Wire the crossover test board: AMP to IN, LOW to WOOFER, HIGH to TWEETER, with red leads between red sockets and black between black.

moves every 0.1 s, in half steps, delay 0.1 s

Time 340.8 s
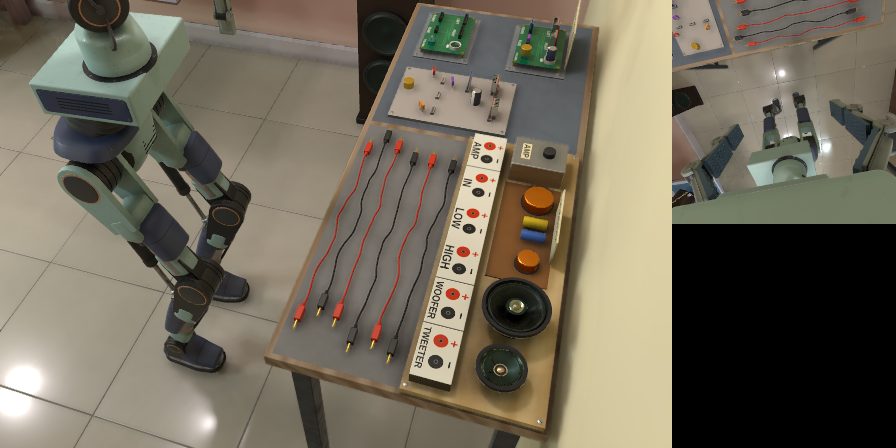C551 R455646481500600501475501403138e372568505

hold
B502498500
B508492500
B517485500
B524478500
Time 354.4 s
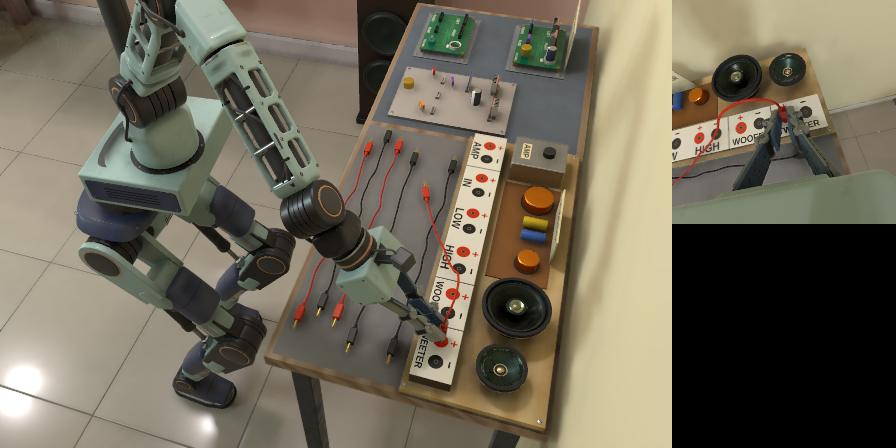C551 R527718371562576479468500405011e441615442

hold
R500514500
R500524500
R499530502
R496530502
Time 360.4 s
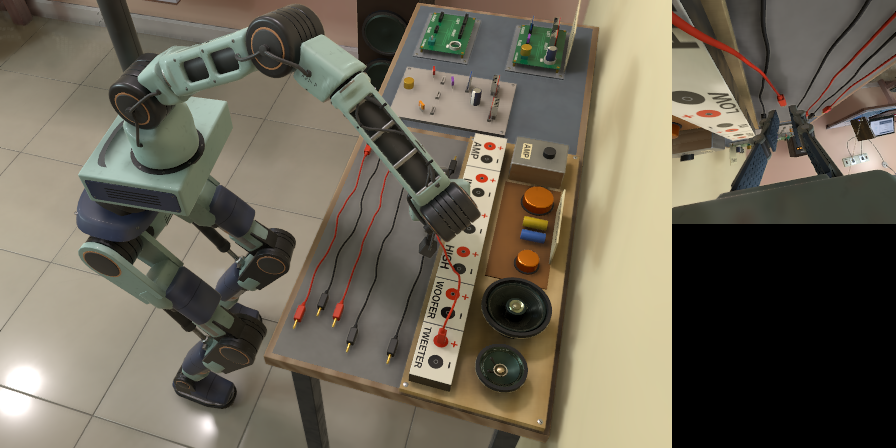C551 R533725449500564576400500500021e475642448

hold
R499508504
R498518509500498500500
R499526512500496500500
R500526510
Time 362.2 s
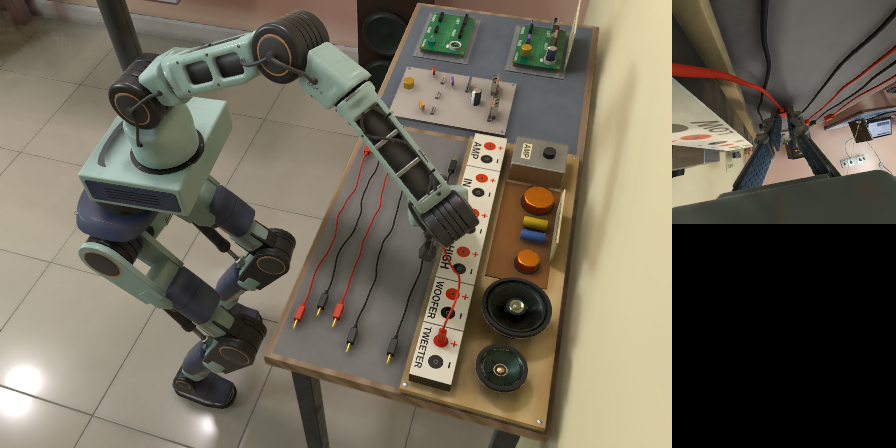C551 R533732452499564577400500498011e477644448

R502478501497500498500
R502460501492496494500
R502448497484490491500
R504434491478484486500
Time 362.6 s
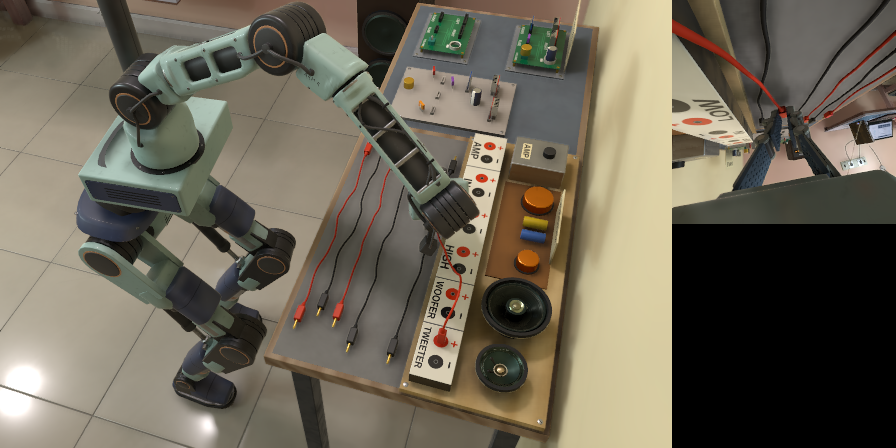C551 R533728452499566575400502497011e475640450

R504424485474480481500
R502414477473480480500
R504412471472480481500
R505412466473480482500
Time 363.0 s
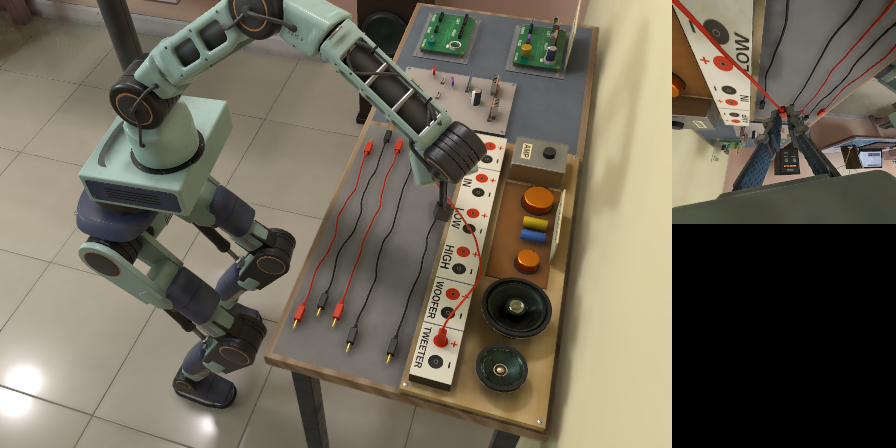C551 R534712449500579562402514483011e468629457

R504414468473480482500
R504414465474482481500
R503414462474482481500e472472521
R503422460474480481500
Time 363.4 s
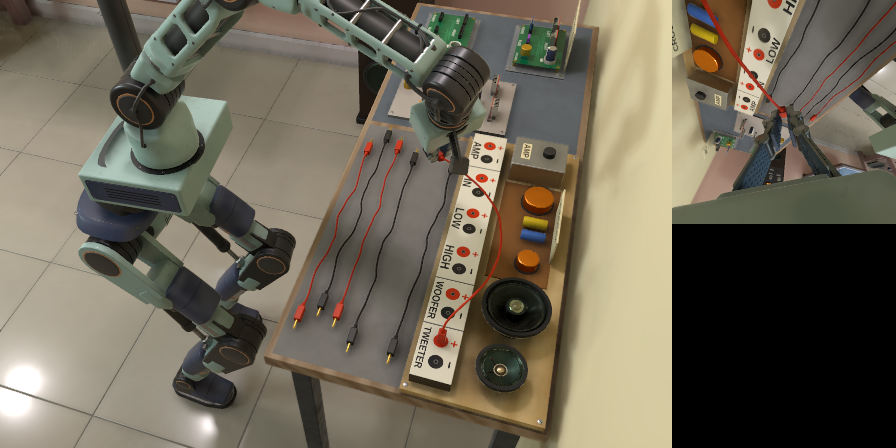C551 R535692442505590544409522465011e461620461

R502426454472480481500
R498434443472482481500
R496452435474482481500
R494482425474480481500
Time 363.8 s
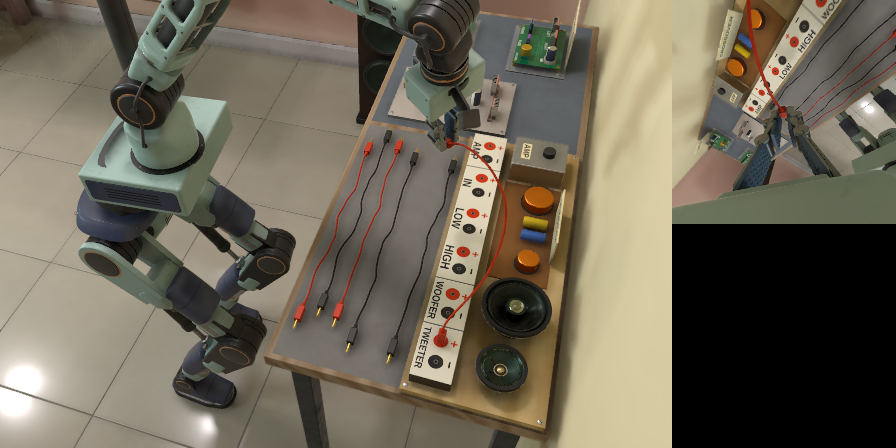C551 R535676432513596526419526447011e455615464

R498514429472480481500
R505548444472480481500
R514570465472482481500
R519584484473482480500
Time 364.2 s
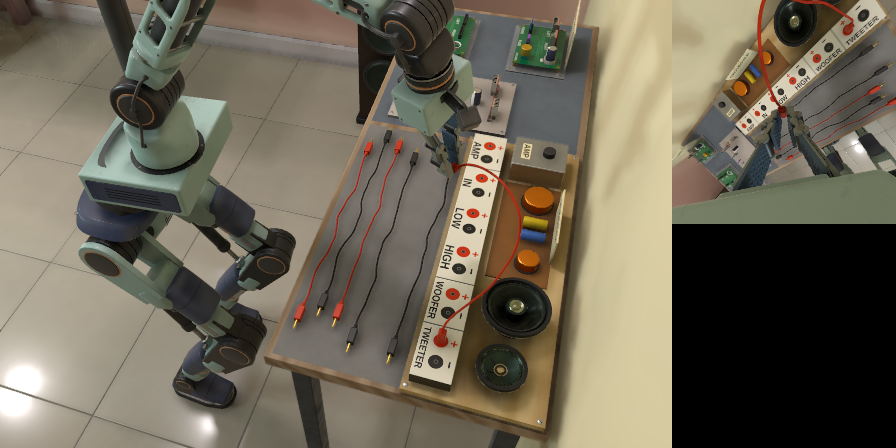C551 R535678417525596510432525431011e449611464

R521584496473482480500
R521586498472482481500
R520586500472480481500
R519576502473480480500
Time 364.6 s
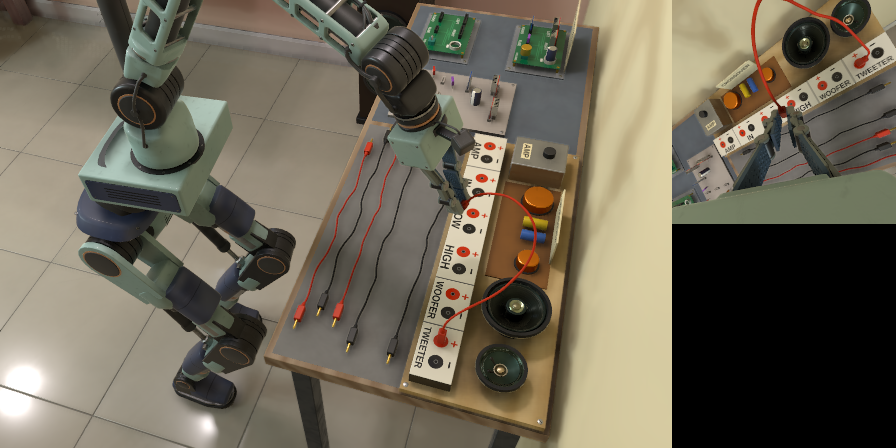C551 R539696414538592495446518418011e445608468

R513564502474482478500
R508554503473482480500
R502542504476482482500
R496530505482486487500
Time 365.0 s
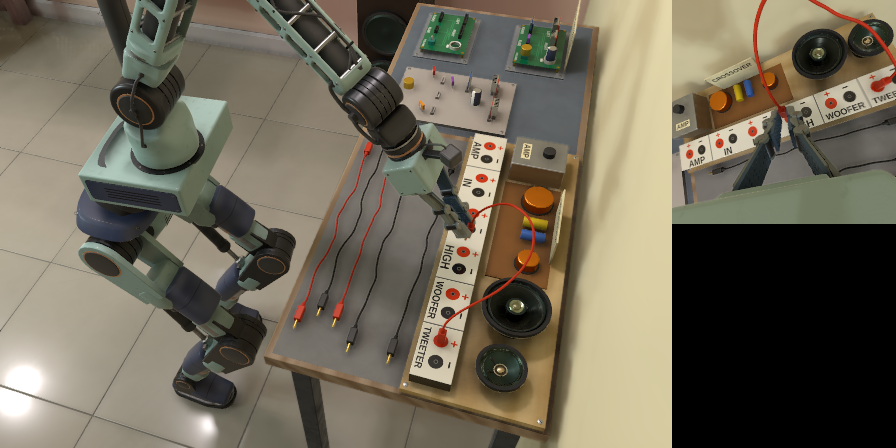C551 R543710414554583483461507408011e442607467

R496518502487492490500
R499506502
R499502502
hold
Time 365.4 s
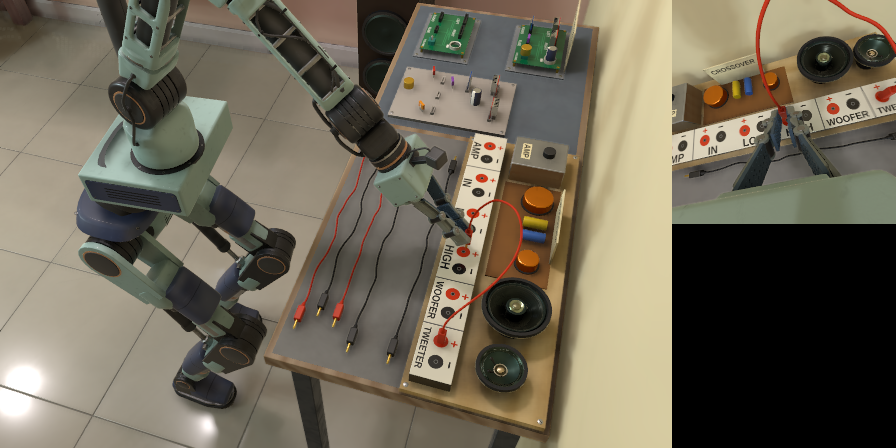C551 R542715414561576479468500405011e439607461

hold
R497508500
R494514501
R496514502
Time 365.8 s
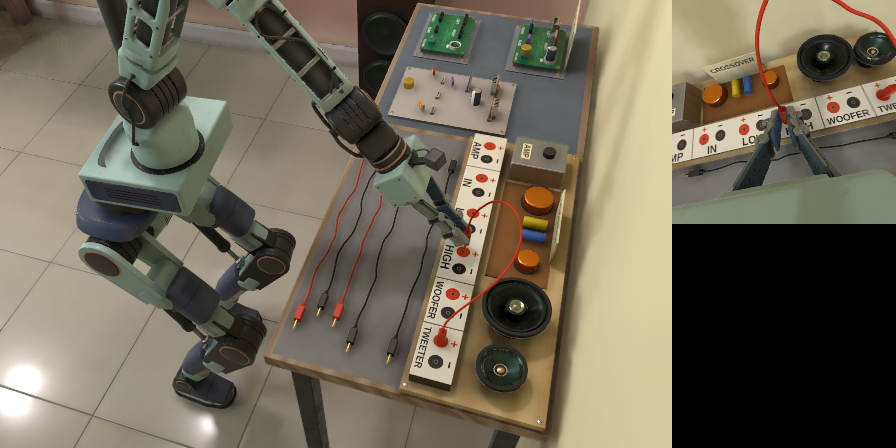C551 R542716415561576479467500405011e439607461

R497512500
R500514500
R500514500
R499510502
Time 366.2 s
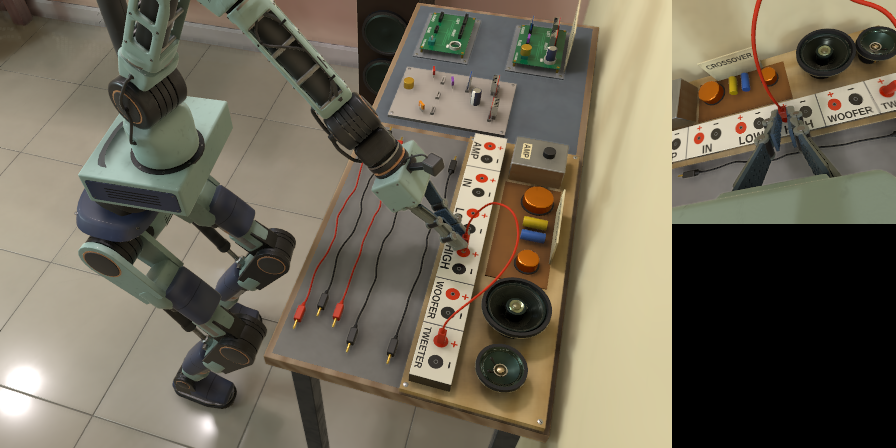C551 R541719415561576479467500405011e439608458

hold
hold
R499516502
R499524502
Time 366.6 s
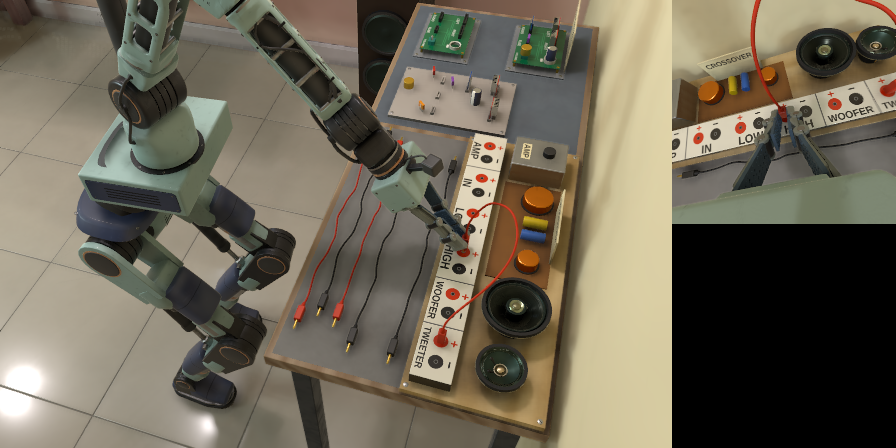C551 R541719415562576479467500405011e438608457

R499530502
R495532504
R493540502502498504500
R492544504
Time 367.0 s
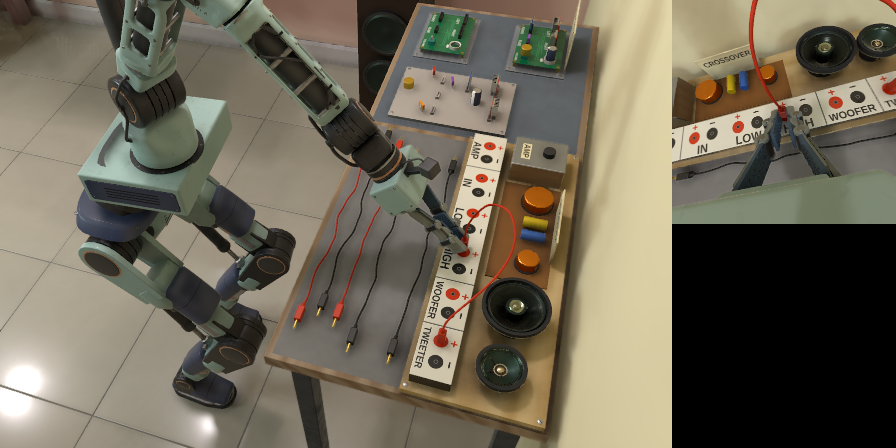C551 R541721415563574478467499406011e438609452

R492544504
hold
R495528504
R496516502
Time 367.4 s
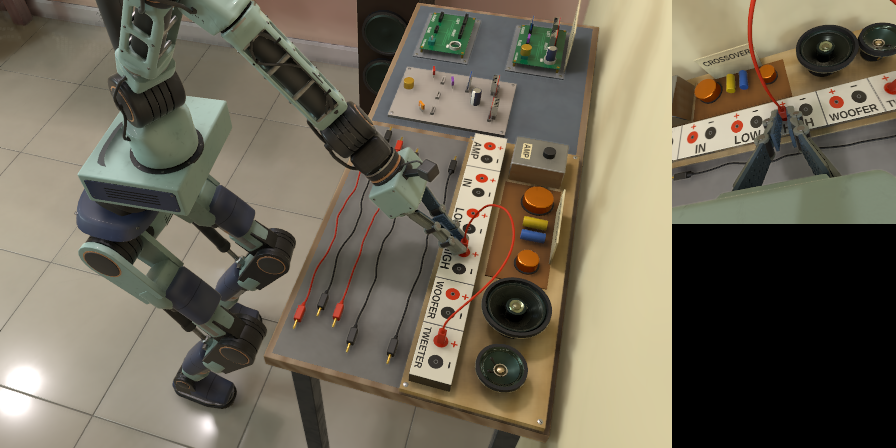C551 R541722415563574478468499405011e437610449

R499508502
R500502500
R499500502
R499500502
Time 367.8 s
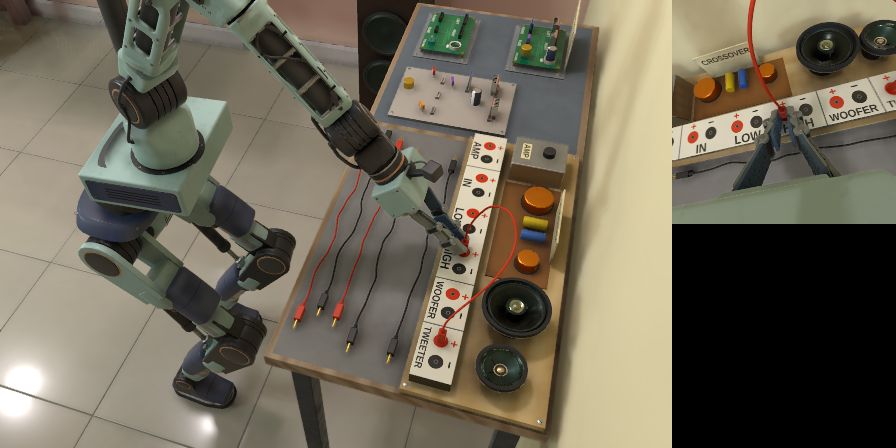C551 R542722415561576479468500405011e439609454

hold
hold
R499500502500500500510
R499500502500500500509
hold
